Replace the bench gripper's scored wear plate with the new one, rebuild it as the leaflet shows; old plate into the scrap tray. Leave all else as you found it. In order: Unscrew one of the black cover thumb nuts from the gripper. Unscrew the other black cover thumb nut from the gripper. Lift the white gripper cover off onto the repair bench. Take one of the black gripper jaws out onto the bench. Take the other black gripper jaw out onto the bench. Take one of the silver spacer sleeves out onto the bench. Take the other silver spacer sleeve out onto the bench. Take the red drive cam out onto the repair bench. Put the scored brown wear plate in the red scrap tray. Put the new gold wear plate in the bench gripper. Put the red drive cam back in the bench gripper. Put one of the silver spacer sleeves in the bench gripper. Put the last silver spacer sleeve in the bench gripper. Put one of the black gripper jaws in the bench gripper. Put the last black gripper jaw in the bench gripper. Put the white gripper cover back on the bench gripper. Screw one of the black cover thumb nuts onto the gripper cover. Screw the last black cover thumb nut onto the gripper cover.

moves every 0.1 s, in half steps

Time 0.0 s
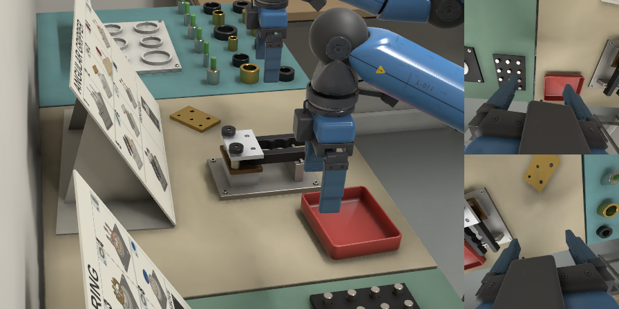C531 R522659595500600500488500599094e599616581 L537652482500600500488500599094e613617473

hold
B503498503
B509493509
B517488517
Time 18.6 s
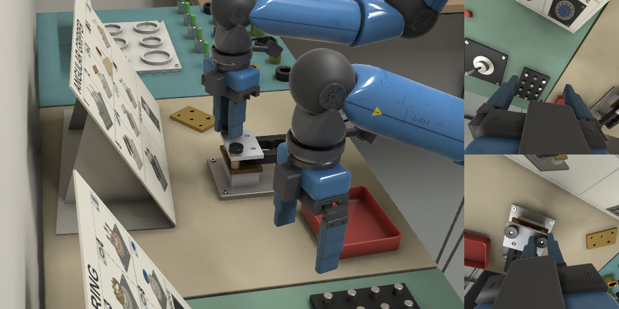C531 R504670551500600500430500572024e581617571 L528652450500600500455500589094e603617467

R500500502502390500500
R500500502500388500500
R500500502500388500500
R500500502502390500500
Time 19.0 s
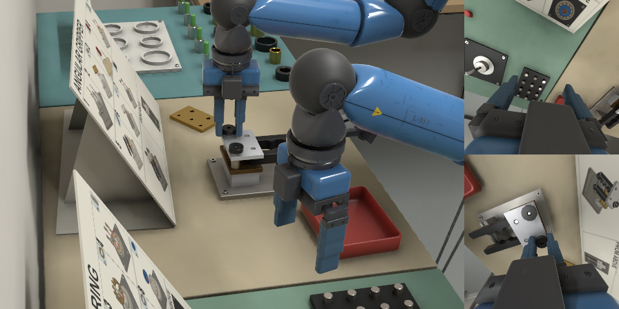C531 R504670550500600500400500494024e581617571 L528652450500600500455500589094e603617467

R500500502502390500500
R500500502500388500500
R500500502500388500500
R500500502500390500500
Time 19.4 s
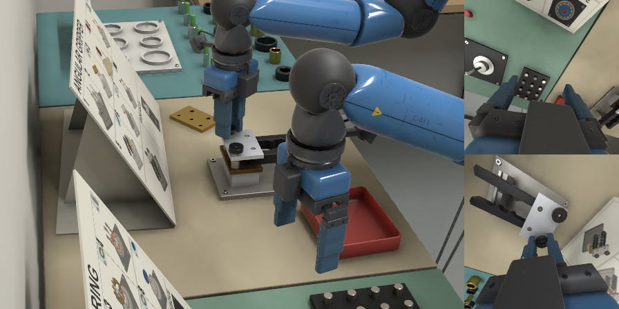C531 R504670551500600500448500415024e581617571 L528652450500600500455500589094e603617467

R498500502500390500500
R498500502500396500515
R498500502500436500511
R498500502500478500500
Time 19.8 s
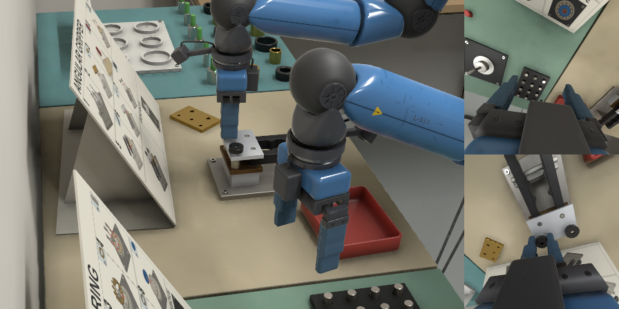C531 R504670551500600500504500400024e581617571 L528652450500600500455500589094e603617467

hold
hold
hold
R502498498500510502500
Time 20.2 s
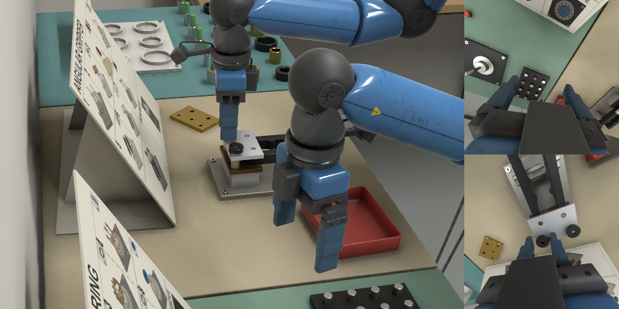C531 R504670551500600500505500400035e581617571 L528652450500600500455500589094e603617467

R502498498500548502500
R502500500500588500500
R500500500500604500500
R500500500500608500500
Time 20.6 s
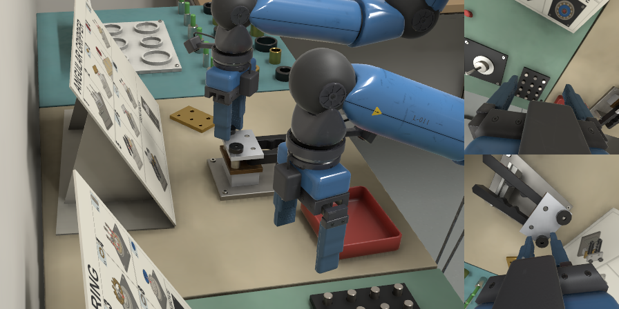C531 R504670551500600500443500418035e581617571 L528652450500600500455500589094e603617467

R500498500500608500500
R500498500500608500500
R500500500500608500500
R500500500500608500500
